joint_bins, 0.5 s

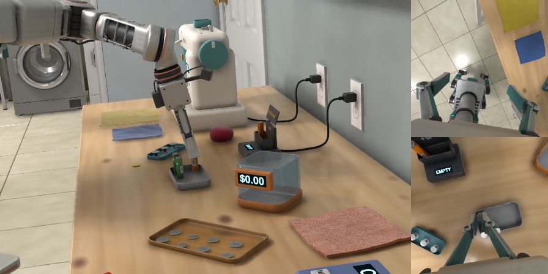R joints 86 -5 101 119 84 91 -89, 340 -646 60, 12 -17 -98, -81 -58 0, 14. L joints 104 7 -88 87 -116 115 -137, 494 -26 254, 0 0 -100, 0 -100 0, 144. Torso joints 290. Camera -1028 -1422 511, 85 46 -26, 45 -89 -8

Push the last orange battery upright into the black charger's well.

151 136 106 104 88 135 147 11 128 127 128 127 128 128 128 255 128
